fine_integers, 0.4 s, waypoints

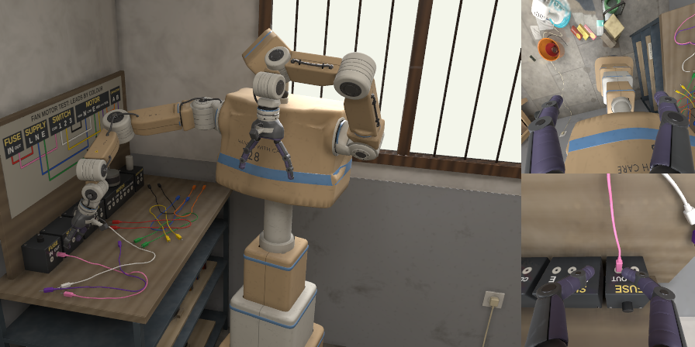R 378 -590 87, 8 -44 -89, 99 17 0, 38, tips 0 -28 146, 0 27 146. L 276 69 452, 0 0 -100, 0 -100 0, 126, tips 0 75 146, 0 -74 147. Base. Camera 1459 610 981, -84 -39 -38, -44 90 3
37801,-59013,8735,17746,21055,-4179,3814,0,-2765,14585,0,2709,14620,27565,6928,45223,-31400,-18,53,12610,0,7456,14601,0,-7403,14656,0,0,0

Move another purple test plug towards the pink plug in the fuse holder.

28489,-55804,9138,24022,16941,-3734,3918,0,-2817,14584,0,2838,14609,27567,6886,45221,-31405,-17,43,12610,0,7456,14601,0,-7403,14656,4,-10,0
